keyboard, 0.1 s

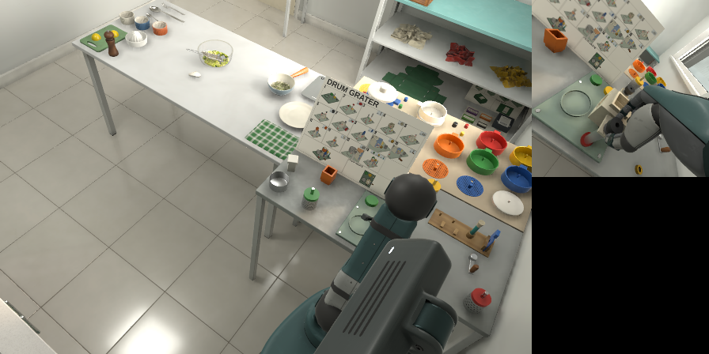R 501 1151 716, 0 100 0, 59 0 81, 18, tips 15 22 124, 16 66 125, 6 43 74. Base. Camera 2150, 6 78 63, 100 -7 0

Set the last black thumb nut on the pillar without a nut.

> x4 thumb 0 4 -1 index 0 -1 -1 middle 0 0 -1
